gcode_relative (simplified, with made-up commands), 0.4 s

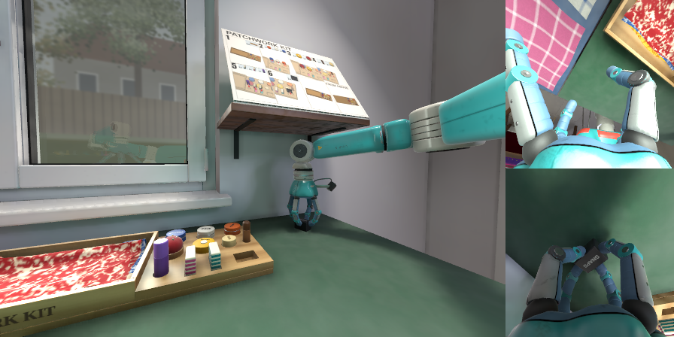R 481 -486 808, 0 0 -100, -13 99 0, 24, tips 0 -17 123, 25 0 123, 0 21 123, -24 0 123. L 441 250 968, 0 1 -100, 88 -47 0, 67, tips 0 40 124, 96 0 109, 0 -40 123, -96 0 109. Base. Head -36 2. Camera 152 -53 988, 81 -59 -4, -59 -81 0

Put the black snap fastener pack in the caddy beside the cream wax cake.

T1 G91 G1 X-0.9 Y1.7 Z7.7 A0.0 B0.0 C0.0 S9.2
T1 M100 (index) -1.1 0.0 -0.8
T1 M100 (middle) 0.0 -1.3 -1.3
T1 M100 (ring) 1.1 0.0 -1.1
T2 G91 G1 X0.0 Y0.0 Z0.0 A0.0 B0.0 C0.0 S66.2
